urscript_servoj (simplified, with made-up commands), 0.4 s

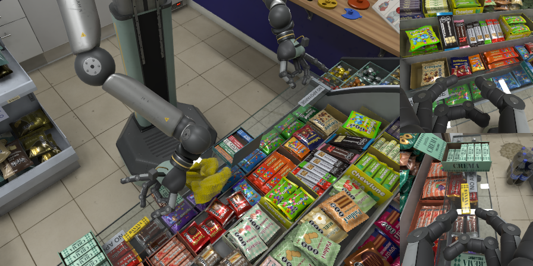R joints 38 14 -76 54 68 -96 152, 591 -310 58, 19 -74 -64, -97 -25 0, 27, tips 0 -23 144, 23 104 128, 0 22 147, -23 -22 97. L joints -35 37 3 121 -11 -29 128, 459 327 121, 78 -11 -61, -14 -99 0, 27, tips 0 23 145, 23 -104 128, 0 -21 147, -23 22 98. Torso joints 797. Base. Camera 935 -373 845, -51 32 -80, 51 86 2
right: servoj([0.6648, 0.2448, -1.3185, 0.9505, 1.1864, -1.6752, 2.6528])
right: rq_move(200)
right: set_thumb([0.000, -0.023, 0.144])
right: set_index([0.023, 0.104, 0.128])
right: set_middle([0.000, 0.022, 0.147])
right: set_ring([-0.023, -0.022, 0.097])
left: servoj([-0.6092, 0.6416, 0.0485, 2.1051, -0.1917, -0.4989, 2.2289])
left: rq_move(201)
left: set_thumb([0.000, 0.023, 0.145])
left: set_index([0.023, -0.104, 0.128])
left: set_middle([0.000, -0.021, 0.147])
left: set_ring([-0.023, 0.022, 0.098])
set_torso([0.797])
set_base([0.000, 0.000, 0.0000])

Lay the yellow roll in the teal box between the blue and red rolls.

right: servoj([0.5967, 0.2031, -1.1295, 0.8470, 1.0643, -1.4833, 2.6888])
right: set_thumb([0.000, -0.023, 0.145])
right: set_index([0.023, 0.103, 0.128])
left: rq_move(200)
left: set_thumb([0.000, 0.024, 0.145])
left: set_middle([0.000, -0.022, 0.147])
set_base([0.000, 0.000, -0.0004])
